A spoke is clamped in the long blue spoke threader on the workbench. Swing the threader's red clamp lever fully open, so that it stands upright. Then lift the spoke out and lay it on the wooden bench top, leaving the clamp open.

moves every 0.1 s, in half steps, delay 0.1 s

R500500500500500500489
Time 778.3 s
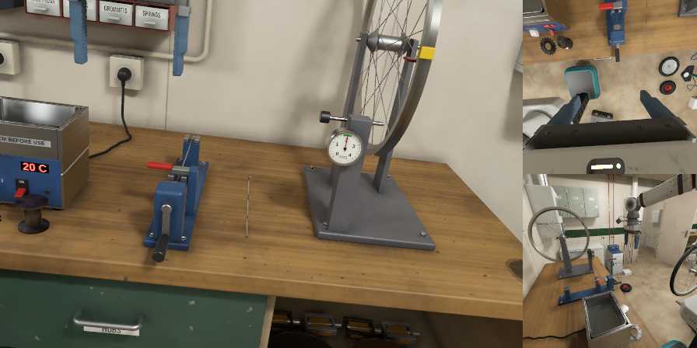C523 R462536406501600501600499500110e383462359

R500506520500510500500
R498518551500526500472
R495530584500546500500
R495540604500562500469
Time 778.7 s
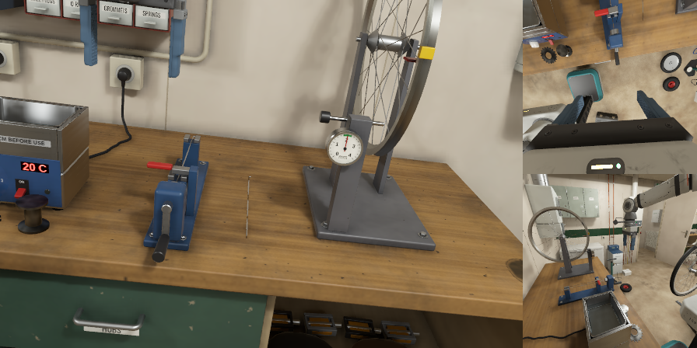C523 R461538413501600501599499487094e384463362

R493544608500570500500
R495548604500574500472
R495550596500574500500
R495552591500574500477
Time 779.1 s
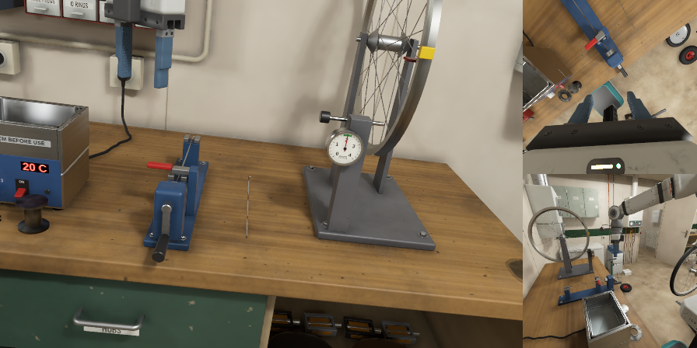C523 R460547435500600500581500441058e391468374

R495558586500574500500
R495566584502574499500
R496580578502574499500
R496594571500574500500
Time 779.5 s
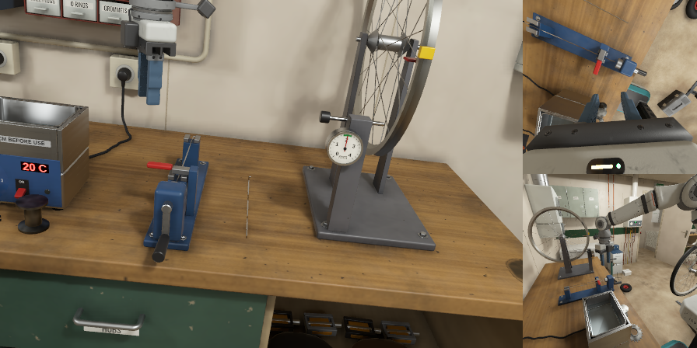C523 R459560453500600500540500408040e397476386

R497594552500562500500
R498578531502544499500
R498552511502526499500
R500530503
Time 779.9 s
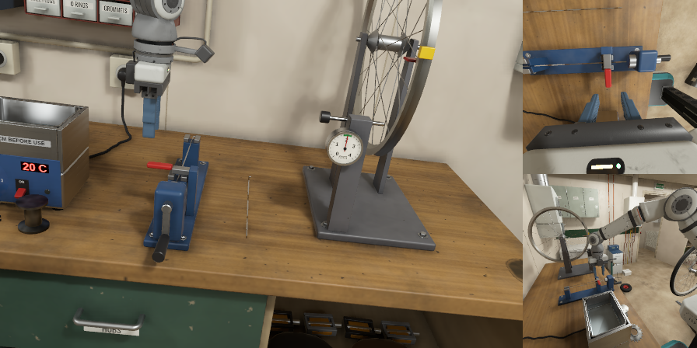C523 R459578462500600499502499400040e402485397

R500516500
hold
hold
hold
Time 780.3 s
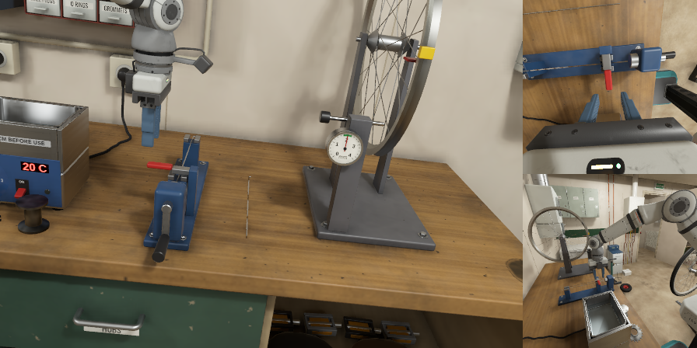C523 R459581463500600500499500400040e403487398

hold
R510542500500500500491
R517580500500500500487
R517586500
R510556500
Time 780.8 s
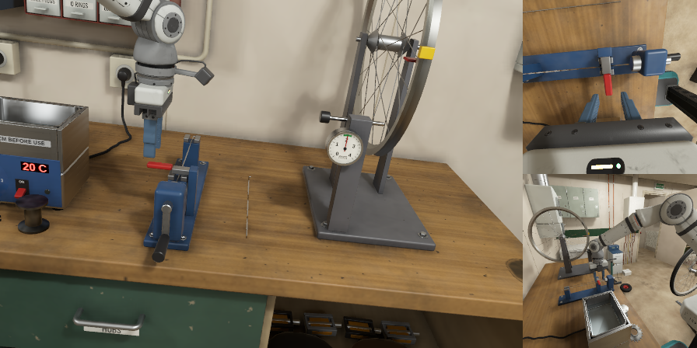C523 R460589462500600500499500400039e406490400

R500524497
hold
hold
R500498500500500500482
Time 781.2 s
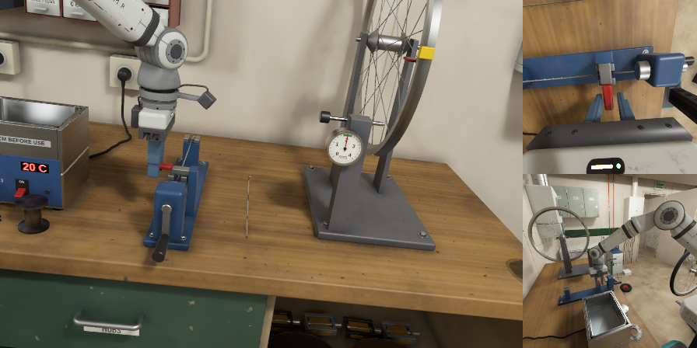C523 R462596462500600500499500400027e408493402

hold
hold
hold
hold
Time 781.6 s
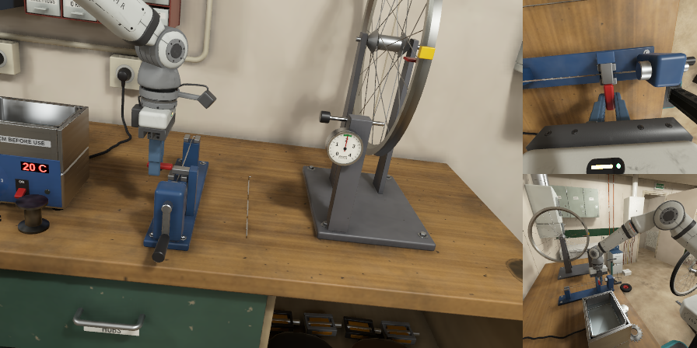C523 R462596463500600500500500400016e408493402

hold
R500496497
R505482496
R509462496
R523440498500500497500
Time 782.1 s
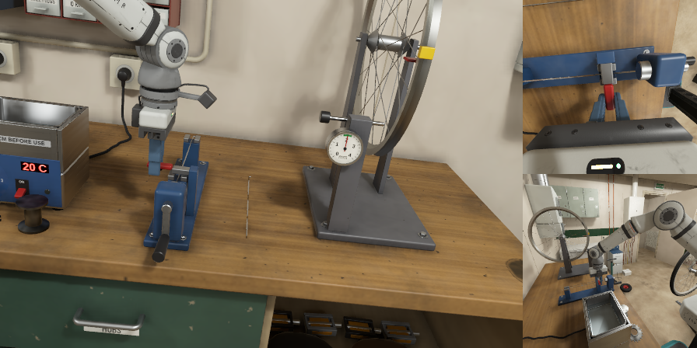C523 R462596463499600500500500400016e408493402

R538428497
R553436498
R565444496
R572460496
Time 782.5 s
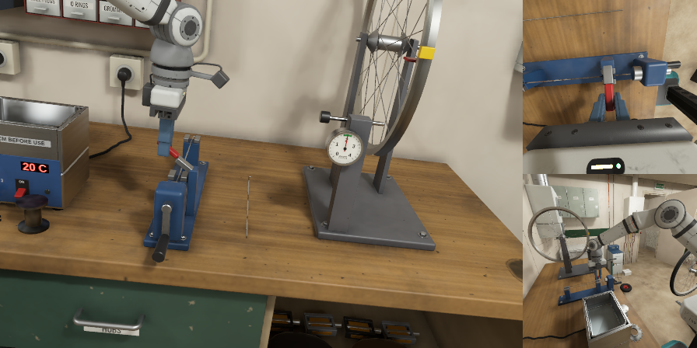C523 R465586463497600501500501400016e409492400

R575474497
R569486496
R559494496
R545498496
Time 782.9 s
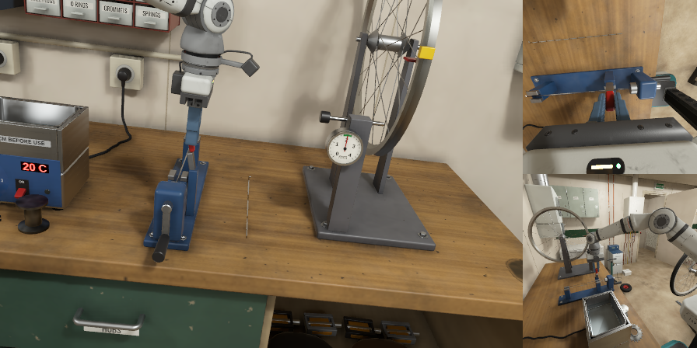C523 R479579463497600501500501400016e416499400

R536500495
R538500497
R535500496
R520498497
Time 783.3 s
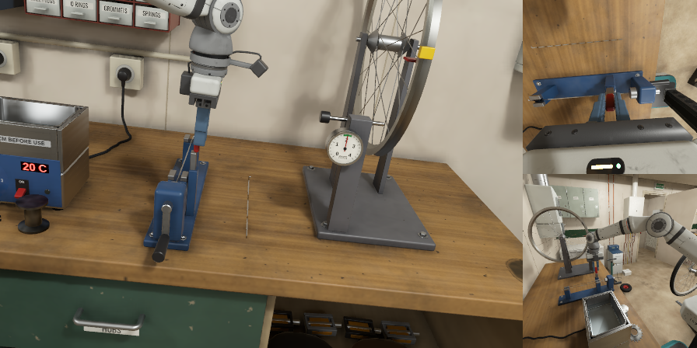C523 R481579463496600501500501400016e418502401

R509498496
R508498497
hold
hold
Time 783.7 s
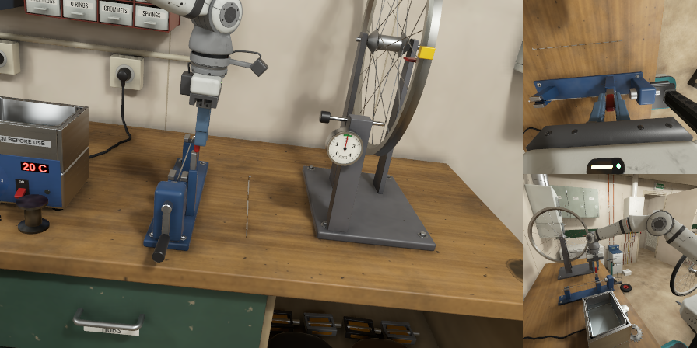C523 R482579463498600501500501400016e417500401

R506498495499500496518
hold
hold
hold
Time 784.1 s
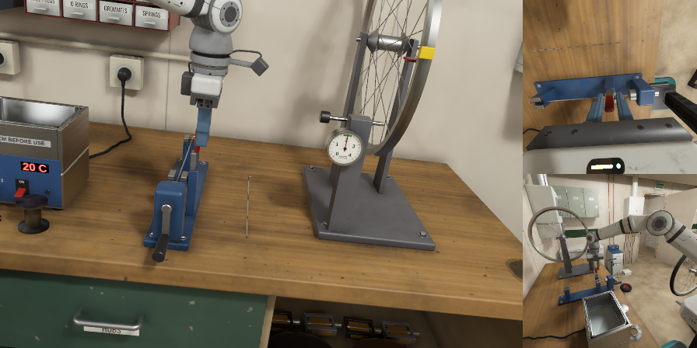C523 R483578462499600501500501400028e417500400

hold
hold
R488490501
R468472501
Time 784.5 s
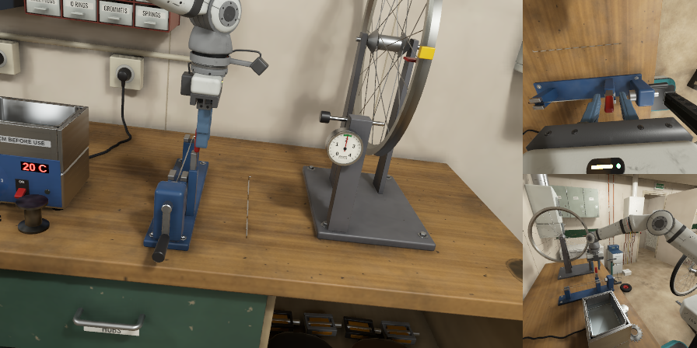C523 R483578462500600500500500400034e417500400

R451456502500498500500
R443446500500492500500
R451456514500476500500
R467476542500450500500
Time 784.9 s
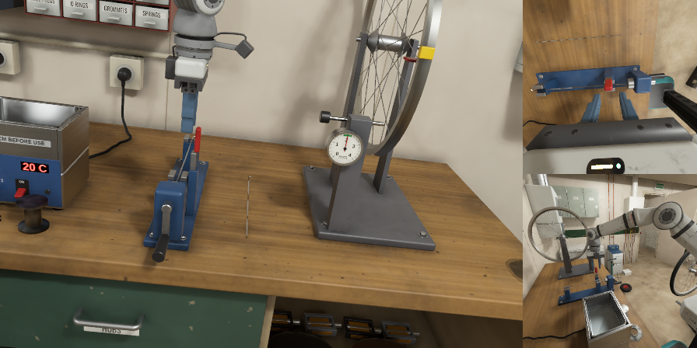C523 R474571463500600500502500400034e410492398

R485500564498428501500
R498522571498414501500
R505536566500406500495
R508544557500404500500
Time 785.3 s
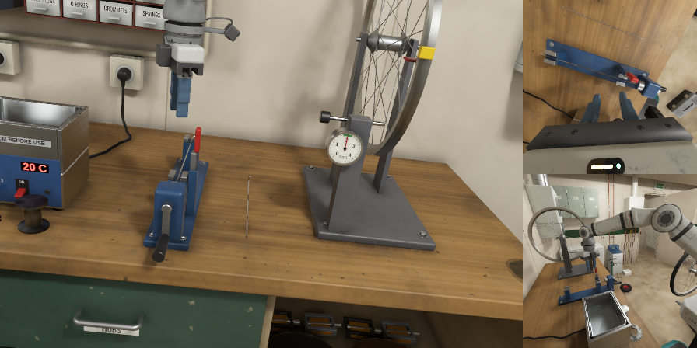C523 R470569474500600500547500411034e409497405

R510554547500404500494
R512564539500404500500
R512566526502414499500
R509558516502430499500
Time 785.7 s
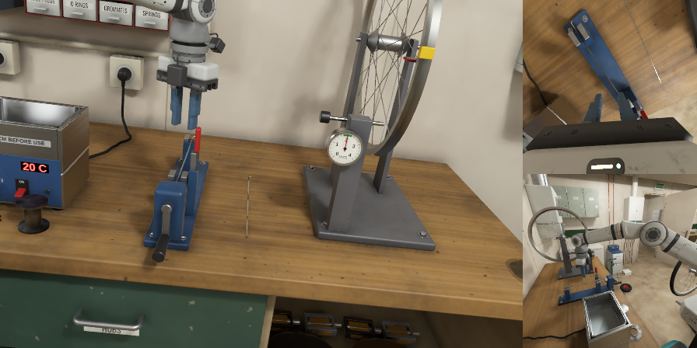C523 R471579483500600499589499454028e413511413

R508544507502452499500
R504528502500472500500
R502512499500488500500
hold
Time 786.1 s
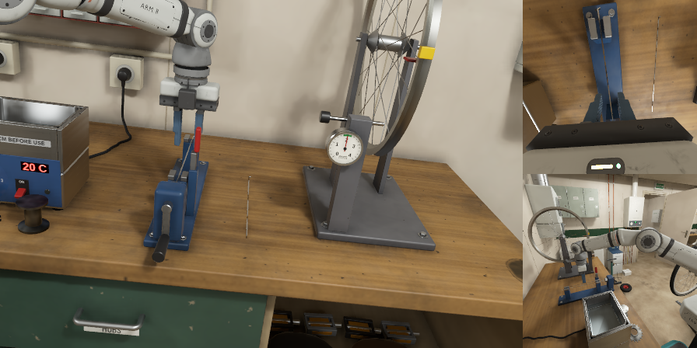C523 R473590486501600500600499498028e414516415

R500500500
R500500500
hold
hold
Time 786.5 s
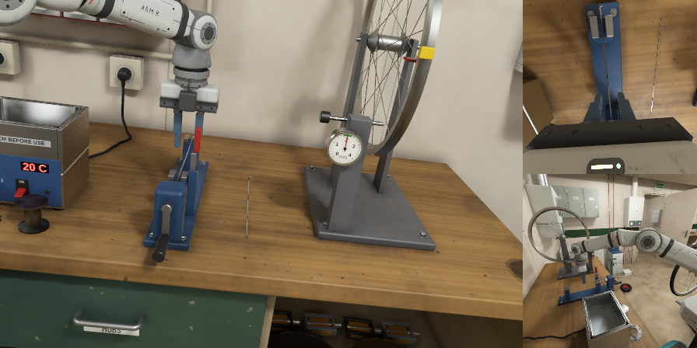C523 R473591486501600500600499500028e415517415

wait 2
R500522500500500500494
R498540501500500500489
R498540501
R498522501
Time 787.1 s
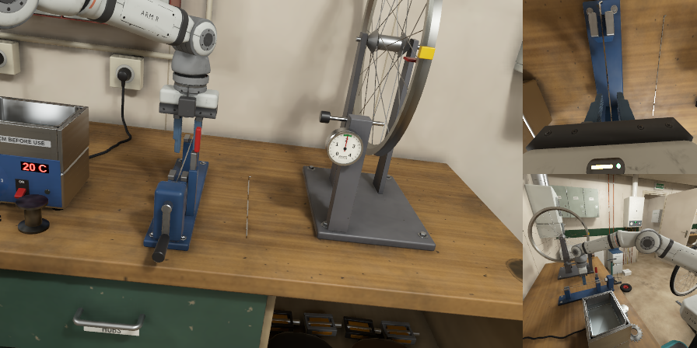C523 R473595486501600500600499500021e415518416

R499510498
hold
hold
R500498500500500500483
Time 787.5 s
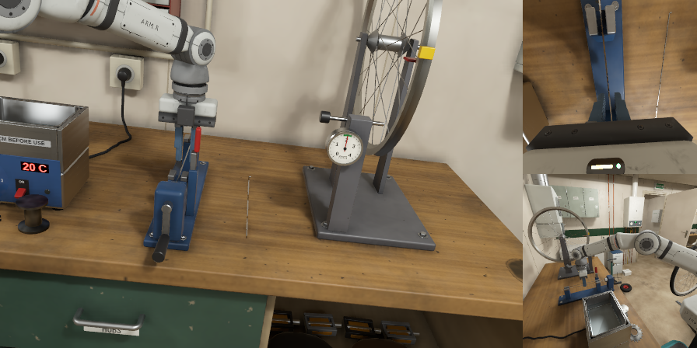C523 R473598486501600500600499500017e415519416

hold
hold
hold
R500498500
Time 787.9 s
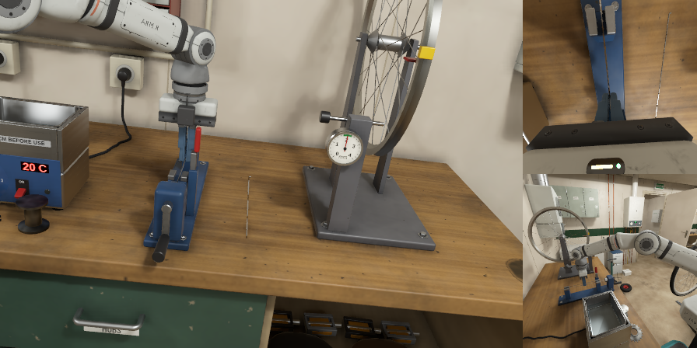C523 R473598487501600500600499500003e415519416

R498480501
R491460504
R468448504
R445452506
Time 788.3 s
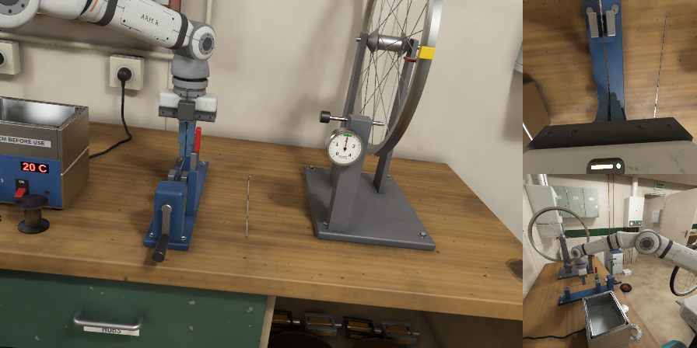C523 R472594487501600500600499500002e414517416

R431488504
R431530502498500501500
R444566499500500503500
R459578498
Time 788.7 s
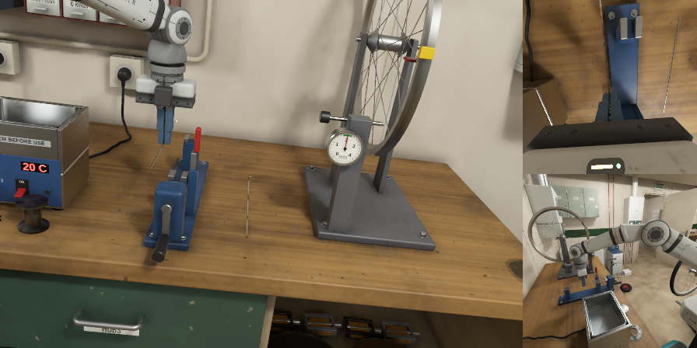C523 R460592488501600500600499500002e407508415

R473586498
R483586498
R492574499
R497554500
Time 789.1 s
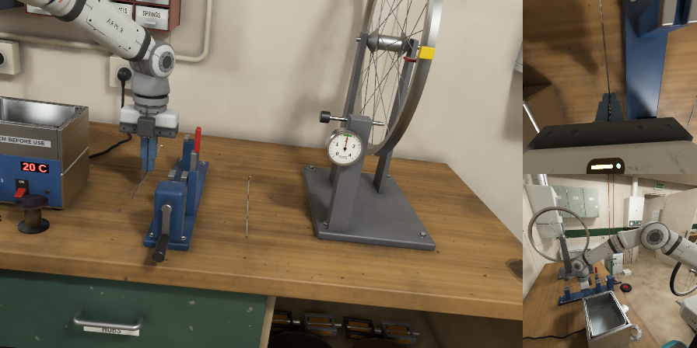C523 R453609488500600500600500500002e406511418

R499528498
hold
hold
hold
